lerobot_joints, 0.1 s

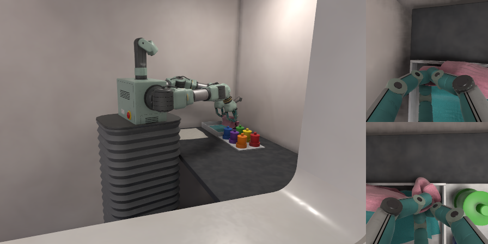R joints 92 -5 -98 44 -132 83 -16, 725 21 989, 47 -6 -88, -62 -73 -28, 5, tips 0 -1 144, -13 8 141, -15 -3 139. L joints 95 13 -113 41 -114 71 -59, 776 219 980, 45 17 -87, 29 -96 -4, 0, tips 0 8 148, 0 -2 147, -8 -8 148. Torso joints 388. Base. Camera -479 -1257 1396, 50 83 -24, 86 -52 1
{"right_j1.pos": 91.6, "right_j2.pos": -5.0, "right_j3.pos": -98.0, "right_j4.pos": 44.0, "right_j5.pos": -132.0, "right_j6.pos": 83.2, "right_j7.pos": -16.4, "right_grip.pos": 4, "right_thumb_x.pos": 0.0, "right_thumb_y.pos": -1.3, "right_thumb_z.pos": 144.0, "right_index_x.pos": -13.4, "right_index_y.pos": 7.6, "right_index_z.pos": 141.5, "right_middle_x.pos": -15.2, "right_middle_y.pos": -3.3, "right_middle_z.pos": 139.4, "left_j1.pos": 94.9, "left_j2.pos": 13.0, "left_j3.pos": -112.9, "left_j4.pos": 41.4, "left_j5.pos": -113.8, "left_j6.pos": 71.2, "left_j7.pos": -59.3, "left_grip.pos": 0, "left_thumb_x.pos": 0.0, "left_thumb_y.pos": 7.5, "left_thumb_z.pos": 148.2, "left_index_x.pos": 0.2, "left_index_y.pos": -1.5, "left_index_z.pos": 146.6, "left_middle_x.pos": -8.3, "left_middle_y.pos": -7.8, "left_middle_z.pos": 148.2, "t1.pos": 388.5, "forward.pos": 0.0, "left.pos": 0.0, "turn_left.pos": 0.0}

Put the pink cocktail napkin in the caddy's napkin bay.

{"right_j1.pos": 90.9, "right_j2.pos": -4.5, "right_j3.pos": -98.1, "right_j4.pos": 45.8, "right_j5.pos": -131.6, "right_j6.pos": 84.0, "right_j7.pos": -15.6, "right_grip.pos": 10, "right_thumb_x.pos": 0.0, "right_thumb_y.pos": 14.0, "right_thumb_z.pos": 132.7, "right_index_x.pos": -25.6, "right_index_y.pos": -14.5, "right_index_z.pos": 123.8, "right_middle_x.pos": 0.7, "right_middle_y.pos": 0.0, "right_middle_z.pos": 134.1, "left_j1.pos": 94.5, "left_j2.pos": 13.2, "left_j3.pos": -113.6, "left_j4.pos": 42.4, "left_j5.pos": -113.8, "left_j6.pos": 72.2, "left_j7.pos": -59.4, "left_grip.pos": 22, "left_thumb_x.pos": 0.0, "left_thumb_y.pos": -18.0, "left_thumb_z.pos": 131.8, "left_index_x.pos": -26.0, "left_index_y.pos": 15.4, "left_index_z.pos": 122.5, "left_middle_x.pos": 20.5, "left_middle_y.pos": 12.0, "left_middle_z.pos": 123.9, "t1.pos": 388.5, "forward.pos": 0.0, "left.pos": 0.0, "turn_left.pos": 0.0}
